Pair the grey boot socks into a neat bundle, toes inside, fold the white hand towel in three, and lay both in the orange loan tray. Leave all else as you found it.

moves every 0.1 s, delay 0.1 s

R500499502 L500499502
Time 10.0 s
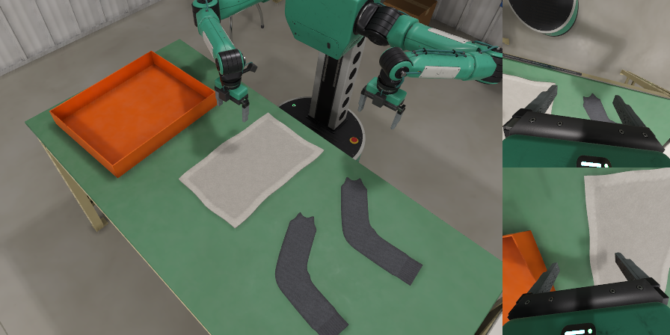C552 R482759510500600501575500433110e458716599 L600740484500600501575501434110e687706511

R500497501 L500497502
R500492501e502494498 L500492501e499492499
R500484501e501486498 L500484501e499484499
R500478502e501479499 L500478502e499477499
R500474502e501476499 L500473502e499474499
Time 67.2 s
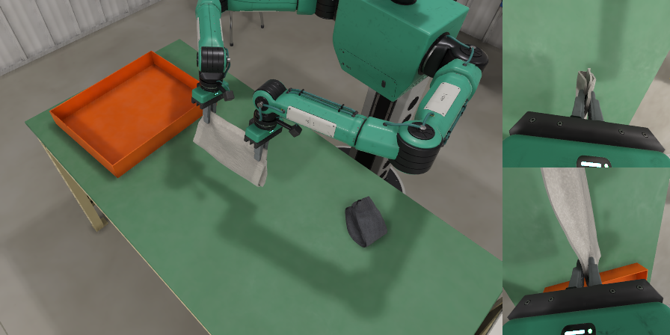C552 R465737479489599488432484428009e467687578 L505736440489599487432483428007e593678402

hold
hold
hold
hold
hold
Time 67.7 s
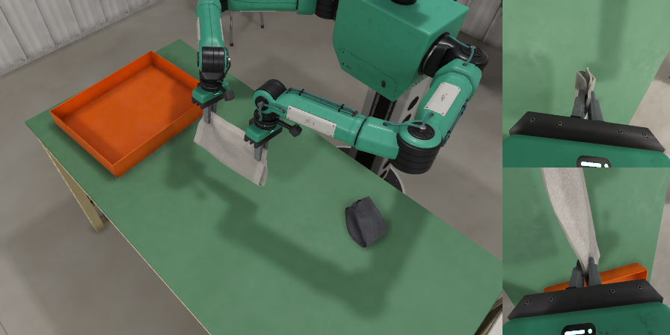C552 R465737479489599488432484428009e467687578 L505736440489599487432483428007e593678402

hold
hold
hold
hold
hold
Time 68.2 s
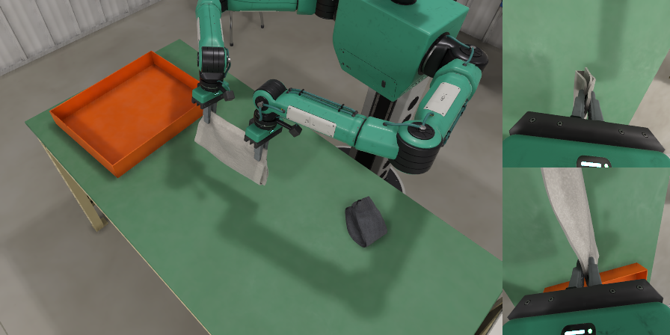C552 R465737479489599488432484428009e467687578 L505736440489599487432483428007e593678402

hold
hold
hold
hold
hold
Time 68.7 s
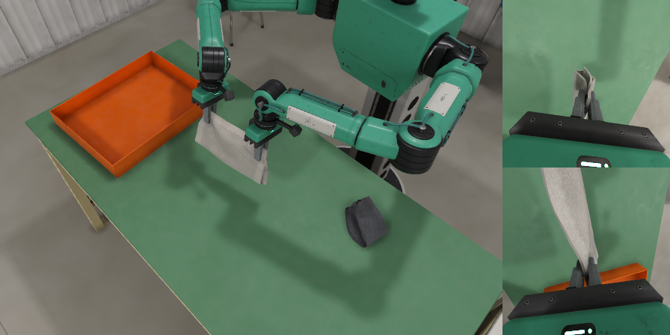C552 R465737479489599488432484428009e467687578 L505736440489599487432483428007e593678402

hold
hold
hold
hold
hold
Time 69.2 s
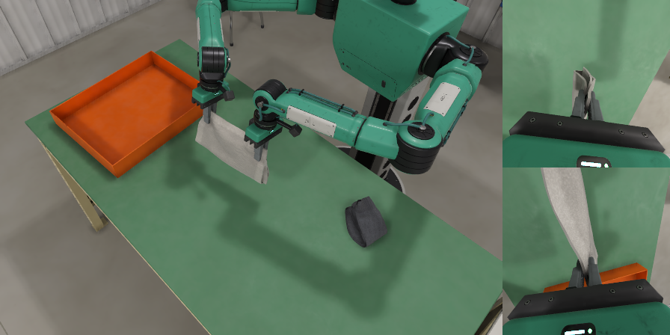C552 R465737479489599488432484428009e467687578 L505736440489599487432483428007e593678402

hold
hold
hold
hold
B500498500
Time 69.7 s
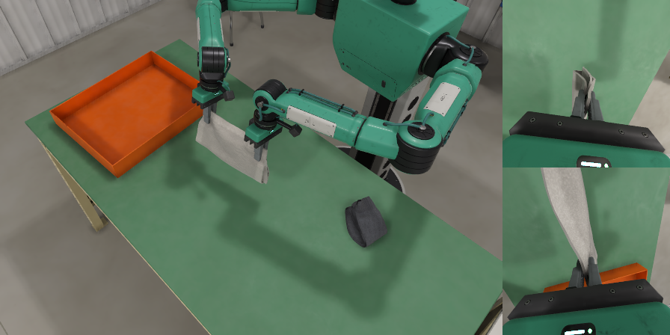C552 R465737479489599488432484428009e467687578 L505736440489599487432483428007e593678402

B501492500
R500499501 L501499500 B501483500
B502474500
B503465500
B503457500
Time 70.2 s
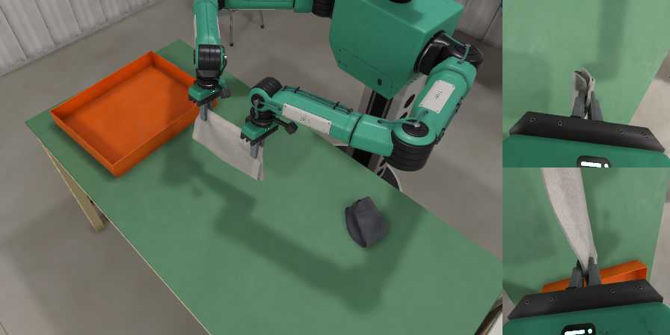C552 R458737486489599488432484428009e460687586 L498736447489599487432483428007e585678409

B503450500
B504444500
B505439501
B505435501
B505431500
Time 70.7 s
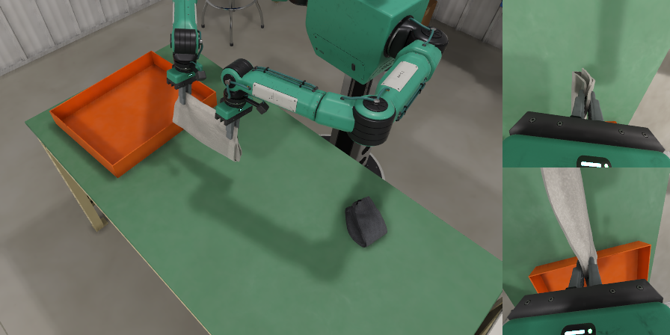C552 R439737505489599488433484428009e438687607 L479736466489599487433483428007e564678431

B505429500
B505429500
B505430500
B505431500
B505433500
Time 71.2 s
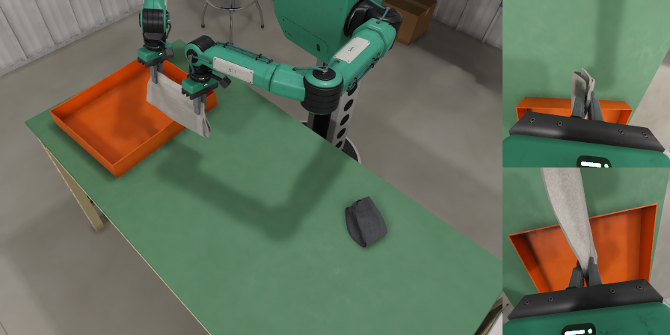C552 R412737531489599488432484428009e412687633 L452736493489599487433483428007e537678457

B505438500
B504443500
B504449500
B503456500
B503465500
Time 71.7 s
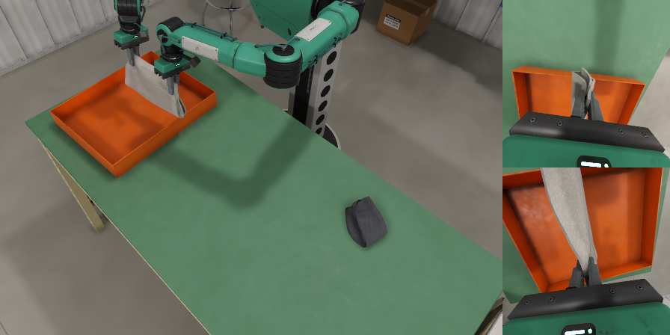C552 R388737555489599488433484428009e391687654 L428736516489599487433483428007e517678478

B502473500
B501481500
B500490500
hold
hold
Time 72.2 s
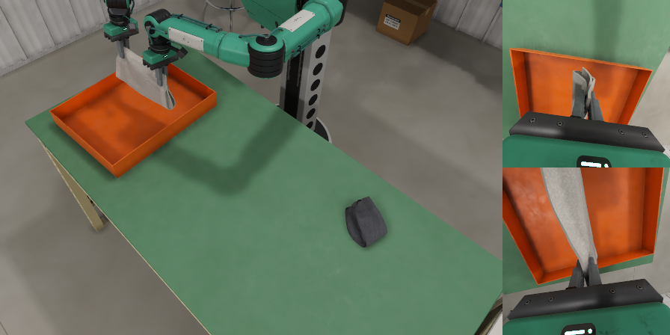C552 R382737561489599488433484428009e385687660 L422736523489599487433483428007e511678484

hold
hold
hold
hold
hold
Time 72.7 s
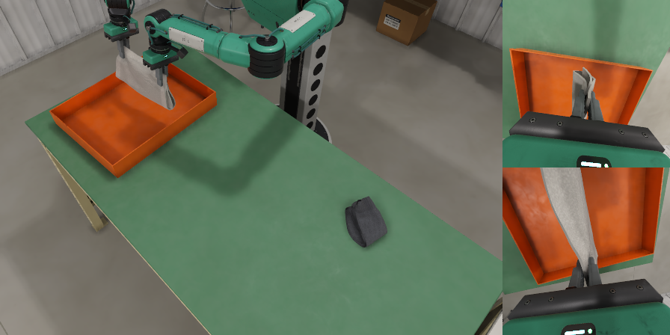C552 R382737561489599488432484428009e385687660 L423736522489599487433483428007e510678484

hold
hold
hold
hold
hold
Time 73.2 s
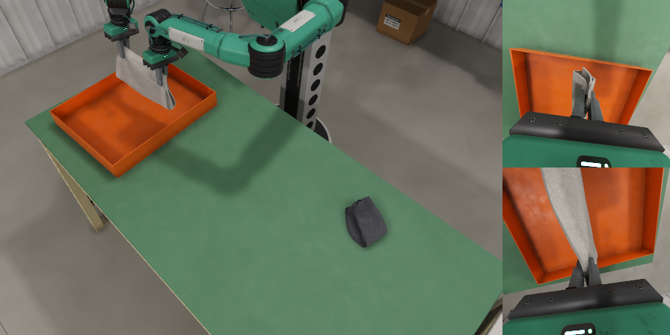C552 R382737561489599488433484428009e385687660 L423736522489599487433483428007e510678484

R497500497499500501500 L497500497499500501500
R490501492498500502500 L491502492
R480504484497499503500 L481505485498500502500
R472506478497499503500 L473507479496499504500
R464508472496499504500 L465509474496499504500
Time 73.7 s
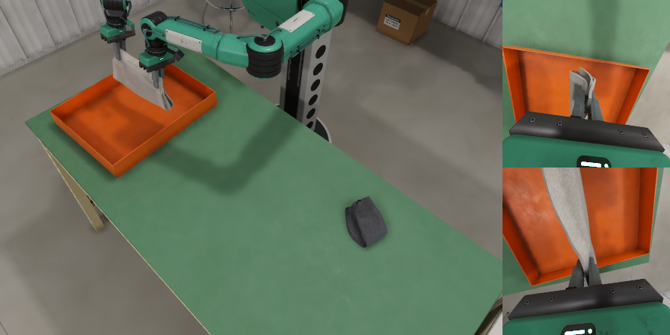C552 R376738556487598486433481428009e385689656 L416738518487598486433481428007e507680486

R459509469495499505500 L461511470495500505500e479509515
R458511467494500505500 L460512469495500505500e477508518
R459512468494500506500 L461513470494499506500
R464518470494499507500 L465519472494499506500
R469523473493499507500 L471525474493500507500
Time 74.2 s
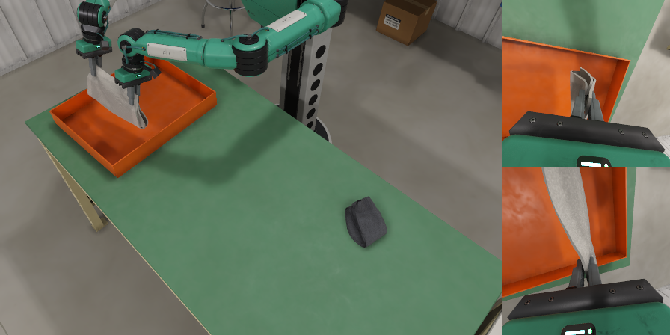C552 R354745540480596478436471429009e387693642 L395745503481596478436471429007e496685495

R478532479492500507500 L479532479492500508500
R487537486491500508500 L488537486491500508500e493522507
R497538496491500508500 L497539496492500508500e499519502
R505536505491500508500 L505537505492500507500
R513532514492500507500 L513532513493500507500
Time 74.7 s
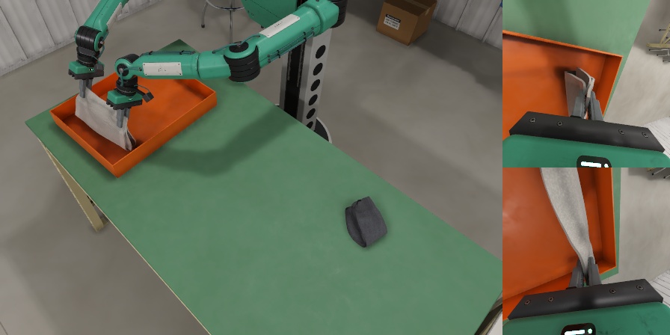C552 R346766533468588465441452435009e388704642 L387766496468588465441453434007e494695497

R519527519493499506500 L518527520493500506500
R521520522494500505500 L521521523494500505500
R522516523494500504500 L522516524495500505500
R522512523495500504500e500507527 L521511523495500505500e504504497
R521509522495500504500 L521509522495500504500
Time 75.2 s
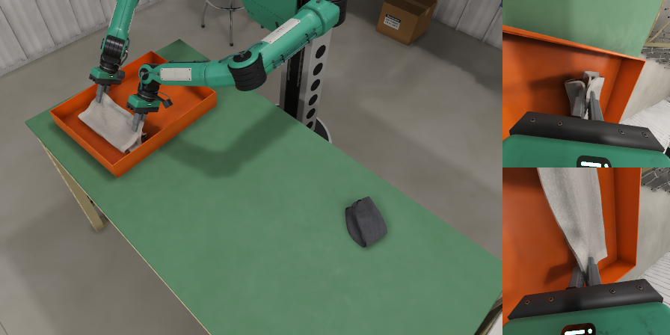C552 R355777543461581457445442440009e387710659 L397776506461581457446442439007e498699494

R518505519496500504500 L518505519496500503500
R515504516496500503500 L515505516497500503500
R511502511497500502500 L511502511
R507501507498500502500 L508501507498500501500
R504499503 L504500503499500501500
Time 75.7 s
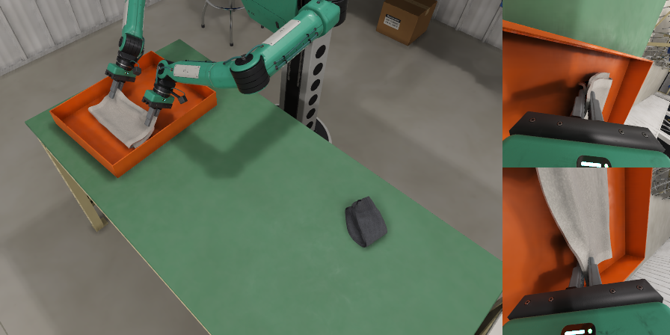C552 R363780552457577452449436443009e388713668 L405779515457577452448436443007e499700493

hold
hold
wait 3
R501498499 L501498499
hold
L501498500
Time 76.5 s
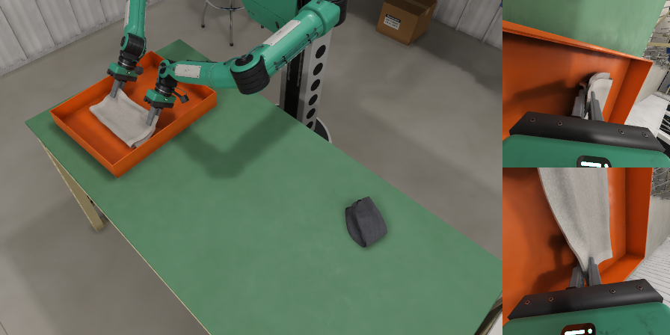C552 R363780552457576452449436443009e388713668 L405779515457577452449436443007e499701493

hold
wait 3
R501498500500500500531 L501499500500500500533
R502498500501500500500
R503498502502500498500 L503498502503500498500
R504498504505500496500 L505498504506500495500
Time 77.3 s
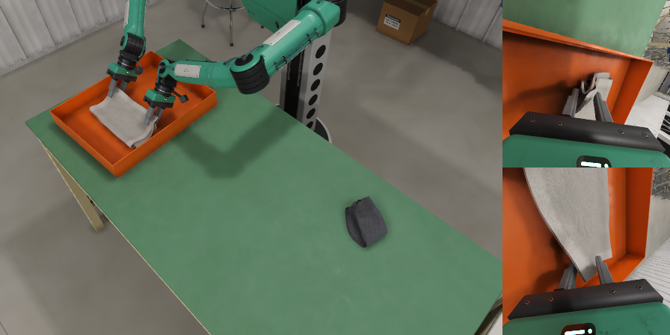C552 R364780552458578453448437442040e388712668 L405779515458578454448438442040e499700493

R506498507510500492500 L509498507512500489500
R510499509515500487500 L512500511517500485500e499497500
R513500513519500483500 L514498515521500482500
R514498516521500482500 L516495517522500481500
R515492516520500483500 L516488516519500483500
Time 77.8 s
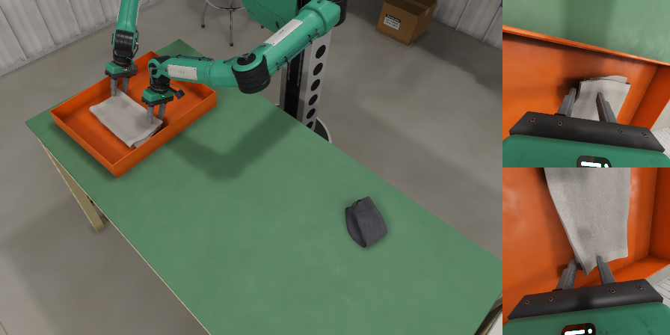C552 R368779558480595477436470429040e386706661 L410778522483597481435474428040e500699492

R514484515517500485500 L515479514516500487500
R513475513513500489500 L518470509511500491500
R512468515509500493500 L525467503507500494500
R513465521506500495500 L536470498504500496500e522483481
R514466529504500497500 L546475493
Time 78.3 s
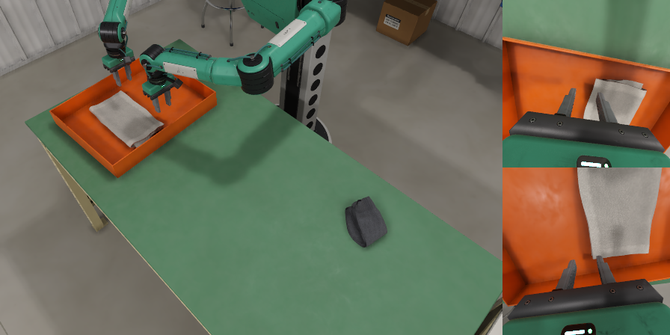C552 R375767567499600498433498426040e385699660 L422764525499600499433499426040e506694487

R516470539e499483532 L555481488
R517474547e502485544 L560485483500501500500
R515477553 L561491477500502499500
R513481555 L559494472500503499500
R510485557 L557500467500504499500
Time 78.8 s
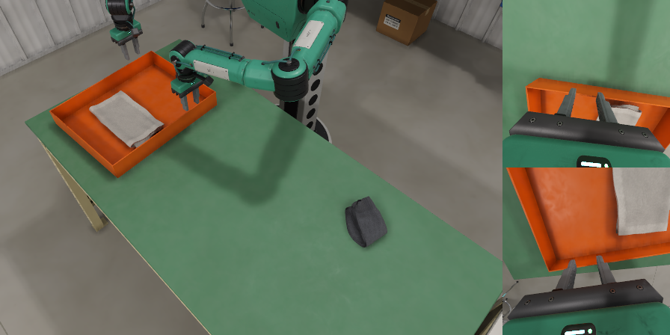C552 R383753591499600499433499426040e388692684 L452758515500600500431499428040e533689472

R508486557 L555501463500504500500e562499484
R507488553 L555502462500505500500e563497488
R506490546 L555502462500505499500
R504493533 L555502462500505499500
R503496520 L554502461500505499500
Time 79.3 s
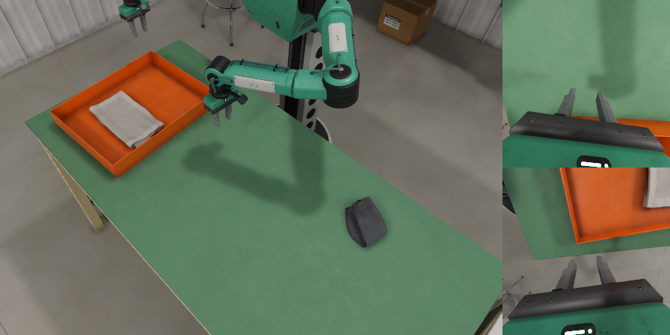C552 R386748616499600499433499426040e397690709 L480758495500600500425500434040e568689466

R502498509 L554502461499505500500e561499506
L554503462499505500500e559498510
L554502463500505500500e557499513
L555502463500505499500
L554501462500505499500
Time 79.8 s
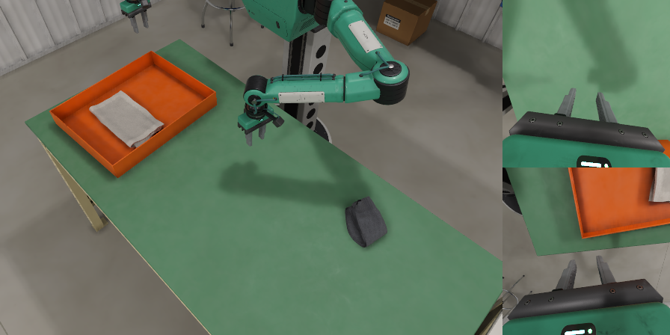C552 R387747619500600500433500426040e399690711 L511760472499600500418499442040e600689472

L554501462500505499500
L554502463500505499500
L554502463499505500500
L554501463499505500500
L554501463500505499500
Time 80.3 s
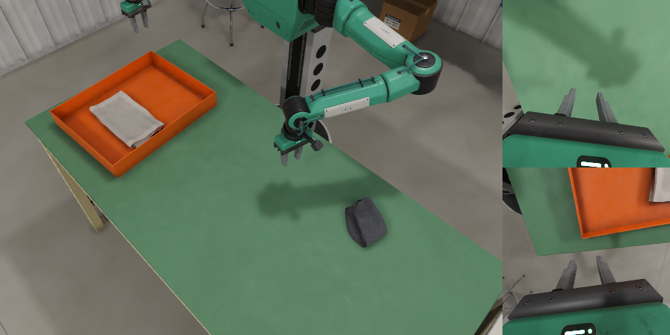C552 R387747618500600500433500426040e398690711 L536761453499600500414499449040e624690483

L554501463500505499500
L553501463499505500500
L553501463499505500500
L554501463500505499500
L554501463500505499500
